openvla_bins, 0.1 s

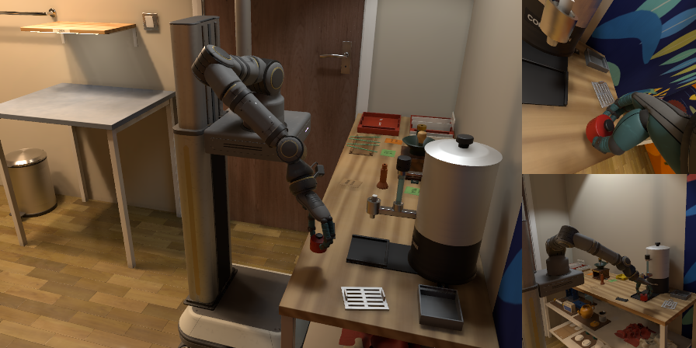R 135 152 1062, 1 91 42, 47 37 -80, 33, tips 13 17 104, 20 63 105, 5 62 105. Base. Camera 661, -1 -91 -42

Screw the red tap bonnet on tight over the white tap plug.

138 113 126 128 128 128 58 128 128 128 128 127 128 128 128 128 128 128 128
